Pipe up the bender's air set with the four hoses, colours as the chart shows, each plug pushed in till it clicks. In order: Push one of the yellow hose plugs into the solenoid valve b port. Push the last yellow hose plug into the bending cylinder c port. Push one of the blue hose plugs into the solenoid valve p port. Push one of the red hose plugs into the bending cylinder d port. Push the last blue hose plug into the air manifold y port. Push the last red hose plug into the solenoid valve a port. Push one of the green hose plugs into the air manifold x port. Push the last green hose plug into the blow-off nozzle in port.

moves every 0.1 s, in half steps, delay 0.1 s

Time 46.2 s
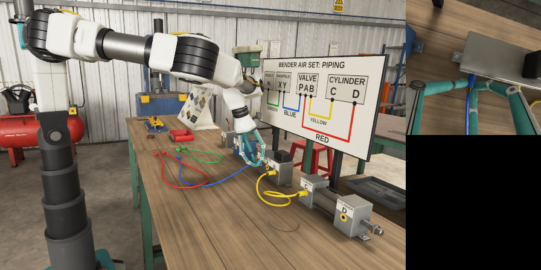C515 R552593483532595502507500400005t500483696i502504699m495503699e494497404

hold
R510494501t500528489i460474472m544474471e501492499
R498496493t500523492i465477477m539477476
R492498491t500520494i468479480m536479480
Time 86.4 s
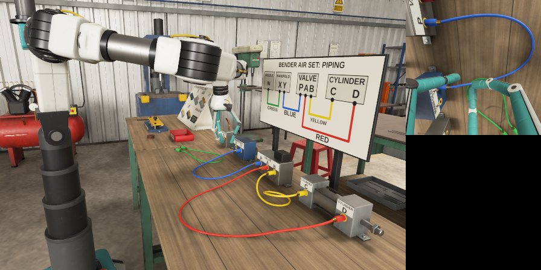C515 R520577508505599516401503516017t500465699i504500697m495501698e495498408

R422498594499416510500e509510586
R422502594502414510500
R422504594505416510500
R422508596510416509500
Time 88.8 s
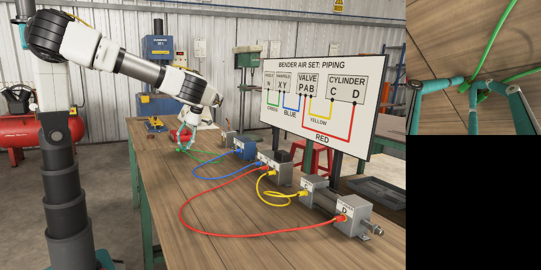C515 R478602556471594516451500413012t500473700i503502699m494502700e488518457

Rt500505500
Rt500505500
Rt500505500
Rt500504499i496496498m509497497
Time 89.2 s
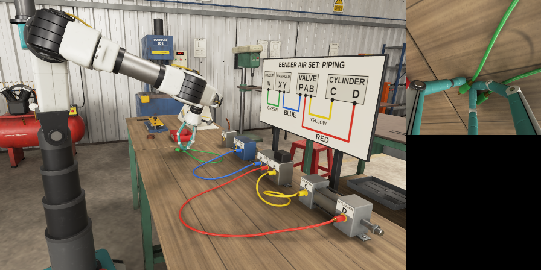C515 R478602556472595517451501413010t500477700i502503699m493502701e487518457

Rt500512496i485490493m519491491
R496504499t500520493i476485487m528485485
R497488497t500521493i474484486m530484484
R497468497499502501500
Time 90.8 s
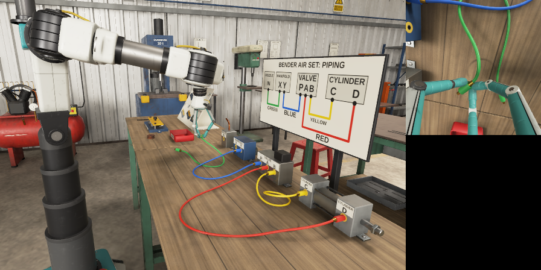C515 R499582544502599517400501507006t500481698i501502698m494502700e495502444

R548496473507592490500e504490477
R551500473509590490500e504492474
R558506471515588489500e503498473
R566516471516584491500
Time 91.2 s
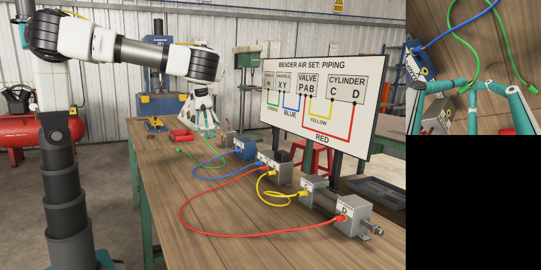C515 R509582539516597516418505557006t500481698i501502698m494502700e496500440

R574534478516574491500t500516495i479487489m526487487
R574552486514558494500t500512496i483489491m522489489
R559554497508534494500
R540544503
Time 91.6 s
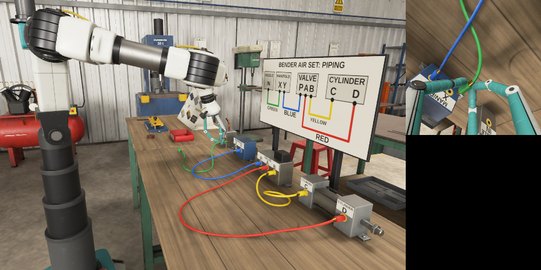C515 R522588535527595515448501585006t500480698i501502699m494502700e496503437

R519524506501504499500t500514496i481488490m524488488
R506510503t500513496i482489491m522489489
hold
hold
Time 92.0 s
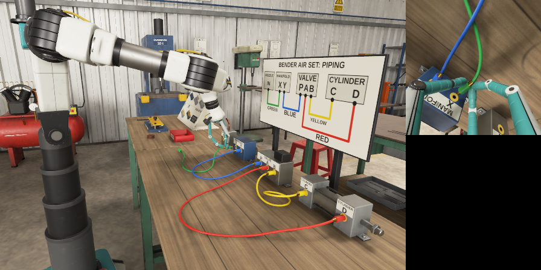C515 R526593536528595515451501587006t500480698i501501699m494502700e495506438

hold
R503498503500498497500
R509500505501496496500
R513500506
R516500506501496499500
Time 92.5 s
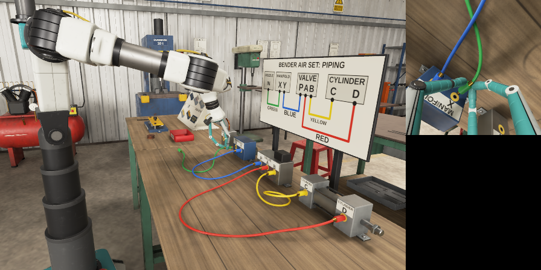C515 R527593536529594516450501587006t500480698i501501699m494502700e495506438

R514498505
R514496505
R514496505
R514496505
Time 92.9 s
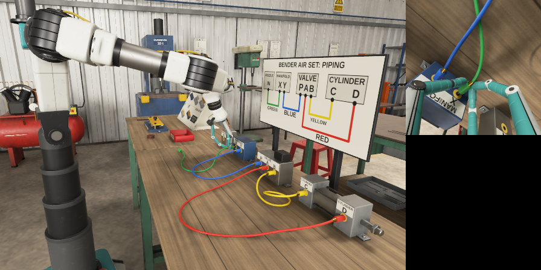C515 R530593537529594517449501586006t500480698i501501699m494502700e495506439

R513496504
R509496502t500515496i479488489m525487488
Rt500517495i476486487m527486486
Rt500519494i473484485m529484484
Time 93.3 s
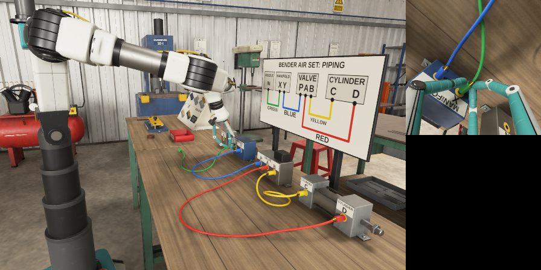C515 R531593538529594517449501586006t500480698i503502699m495502700e495506440

hold
R506496503t500523492i469482482m533481481
R511494502t500533487i458476472m544475471
R516494503t500534486i457475470m545475469
R520494505m546474468
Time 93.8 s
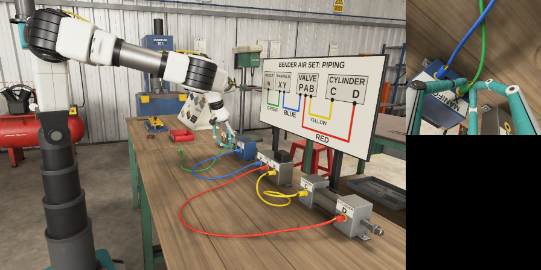C515 R532593538529594517449501586005t500482697i502502699m496502700e495506440

R524494506
R529494507
R530494508
R526494507
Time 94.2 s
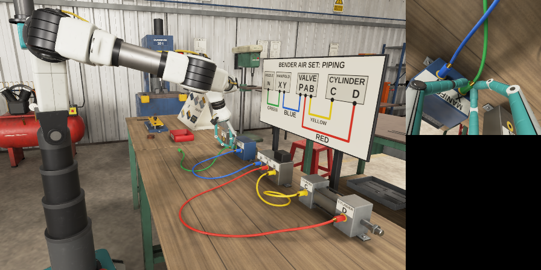C515 R534593538529594516449501586005t500482697i504503699m497503699e495506441

hold
hold
R507494504t500530488i457475472m540474472
R495496503t500526491i461478477m536477477
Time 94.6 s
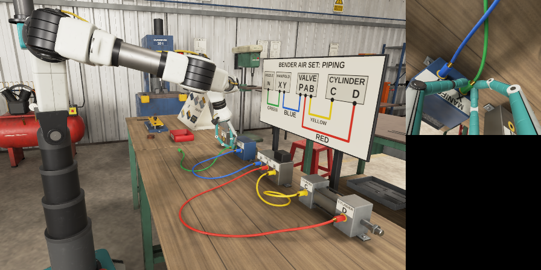C515 R534593538528595516449500586005t500483697i505503699m498503699e495506441

R489498501t500523492i465480480m532479479
R486498501t500521493i468482482m530481481
R486498501t500519494i471483484m529482483
Rt500516495i476486487m525485486
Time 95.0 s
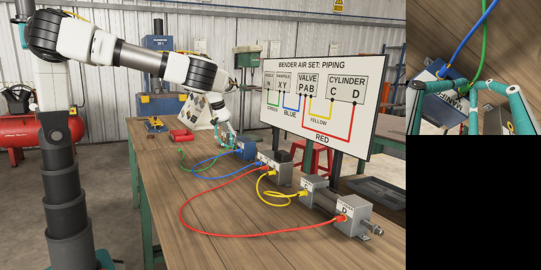C515 R533593538530594517449501586005t500482697i503502699m496503700e495506440

Rt500517495i475485487m527485485
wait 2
Rt500493500i498499498m503499498
hold
Rt500494499
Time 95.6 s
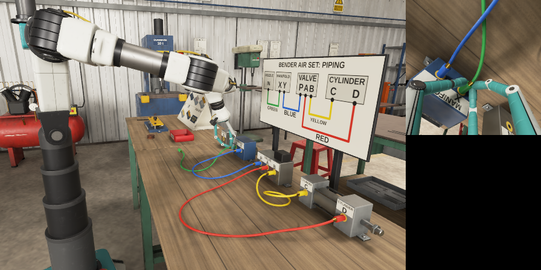C515 R533593538530594517449501586007t500479698i503501699m494502700e495506440

Rt500492500i497499498m505499497
Rt500492501
Rt500494502m506498497
hold
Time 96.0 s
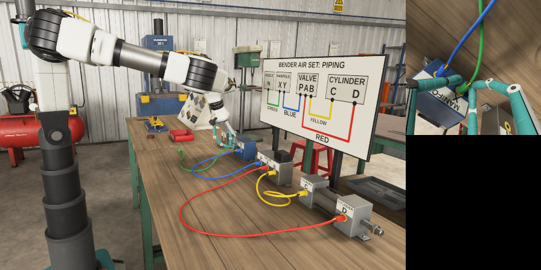C515 R532593538530594517449501586015t500468698i504501698m494502699e495506440

Rt500499501
hold
Rt500499500
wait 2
R492480500
R483460501500498500500
R459432504497488500500
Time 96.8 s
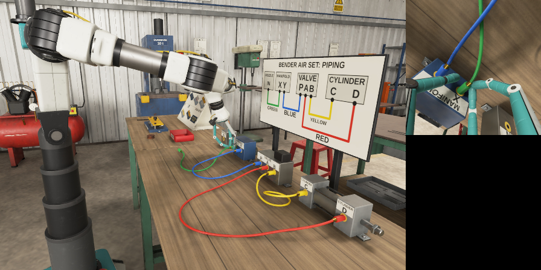C515 R532593538530594517449501586018t500464699i504501697m494502698e495506440

R434418505495474503500m505499498e511458491
R410422511489450506500
R397442513486432509500
R394464513486418509500
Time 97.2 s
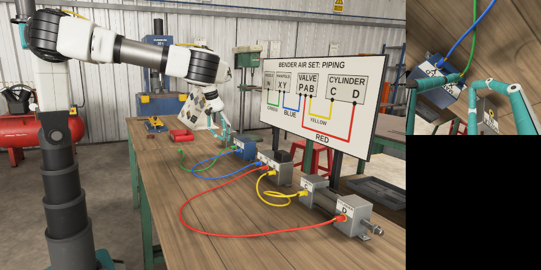C515 R523581539526595518438502579018t500464699i504500697m495501698e497500438

R402478514489410509500
R409486512493406507500
R411494512496406507500
R411500512499406507500
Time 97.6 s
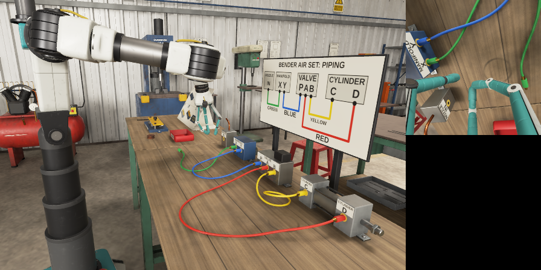C515 R505577541512597521408503538018t500464699i504500697m495501698e497498438

R413506513503406508500
R411512512507406507500
R409520512512408505500
R407536514513418504500
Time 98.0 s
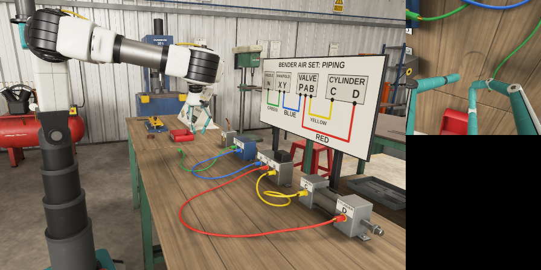C515 R490578543495597524401499484018t500464699i504500697m495501698e496502438

R410550513514430502500
R435556509511452502500
R462550503507472501500
R486530501
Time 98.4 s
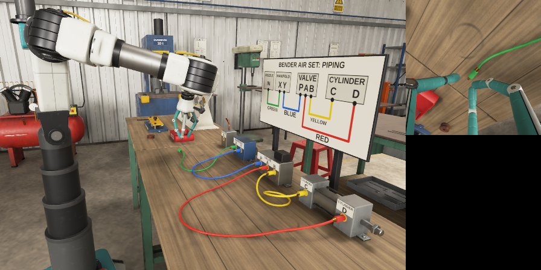C515 R474585546483595526417500444018t500464699i504500697m495501698e494508439

R494514500501496501500
hold
hold
R497498500
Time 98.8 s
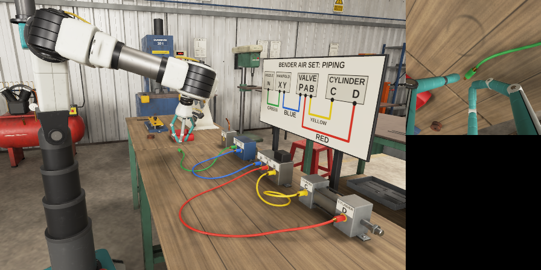C515 R473589546480594526420500440018t500464699i504500697m495501698e494511439

R496502502t500502500i501502502m501502501
R492524500499504499500t500504500i499501502m503501501
R489548501500508497500t500504500i498501501m503500501
R490562499t500504500i497499500
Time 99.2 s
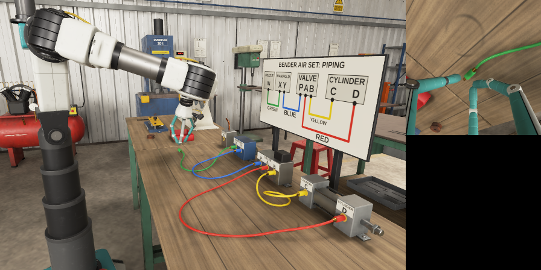C515 R472591546481595526420500440017t500467699i505502700m495503700e493512439

R496560502501506499500t500504501
R500546500t500504500m503499499
R501534501t500505500
Rt500506500
